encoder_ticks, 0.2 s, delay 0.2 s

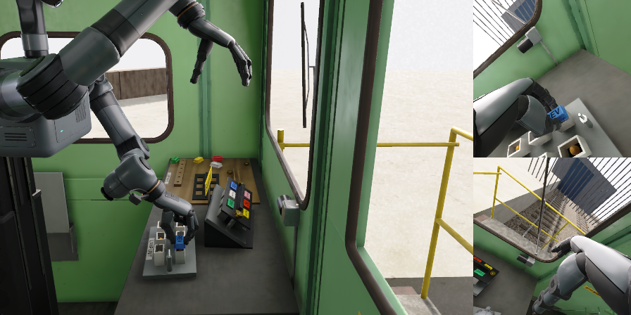R joints 80 65 -35 95 -108 100 -139, 562 -152 519, 0 0 -100, 100 0 0, 96, tips 17 -13 122, 29 106 123, 6 107 125, -18 107 121. L joints 31 3 -71 92 -8 -96 90, 450 -129 85, 3 -2 -100, -98 -20 -2, 17, tips 17 -29 124, 25 -62 125, 6 -63 125, -14 -42 56. Torso joints 776. Base. Camera 655 -1095 639, -5 95 -31, 100 6 1
2960,2784,1655,3127,822,3181,464,96,17,-13,122,29,106,123,6,107,125,-18,107,121,2405,2082,1238,3099,1953,951,3068,17,17,-29,124,25,-62,125,6,-63,125,-14,-42,56,776,0,0,2048

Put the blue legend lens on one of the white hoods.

2960,2784,1654,3127,821,3181,464,96,17,-13,122,29,106,124,6,107,125,-18,107,121,2400,2082,1234,3086,1949,965,3074,3,19,-45,119,24,-52,122,6,-55,121,-13,-42,56,776,0,0,2048
